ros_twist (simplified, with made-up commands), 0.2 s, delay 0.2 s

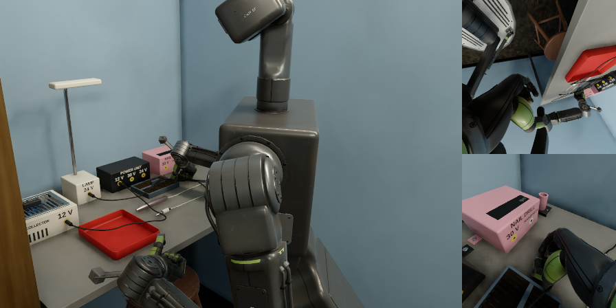R 438 -651 -1, 44 -13 -89, -32 -95 -2, 6, tips 17 32 107, 18 62 108, 6 43 74, -10 41 66, -22 39 60. L 260 -32 98, 11 -97 19, 12 21 97, 14, tips 17 -27 106, 17 -67 107, 7 -44 74, -10 -41 66, -22 -39 59. Base. Camera -28 733 624, 16 -93 -33, -98 -18 2

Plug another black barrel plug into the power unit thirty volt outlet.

right_twist: {linear: {x: 0.000, y: 0.000, z: 0.000}, angular: {x: 0.00, y: 0.00, z: 0.00}}
right_gripper: {position: 0.000}
right_thumb: {thumb_x: 0.000, thumb_y: 0.000, thumb_z: 0.000}
right_index: {index_x: 0.000, index_y: -0.015, index_z: 0.001}
right_middle: {middle_x: 0.000, middle_y: 0.000, middle_z: 0.000}
right_ring: {ring_x: 0.000, ring_y: 0.000, ring_z: 0.000}
right_little: {little_x: 0.000, little_y: 0.000, little_z: 0.000}
left_twist: {linear: {x: 0.000, y: 0.000, z: 0.000}, angular: {x: 0.00, y: 0.00, z: 0.00}}
left_gripper: {position: 0.014}
left_thumb: {thumb_x: 0.000, thumb_y: 0.000, thumb_z: 0.000}
left_index: {index_x: 0.000, index_y: 0.000, index_z: 0.000}
left_middle: {middle_x: 0.000, middle_y: 0.000, middle_z: 0.000}
left_ring: {ring_x: 0.000, ring_y: 0.000, ring_z: 0.000}
left_little: {little_x: 0.000, little_y: 0.000, little_z: 0.000}
cmd_vel: {linear: {x: 0.000, y: 0.000}, angular: {z: 0.00}}
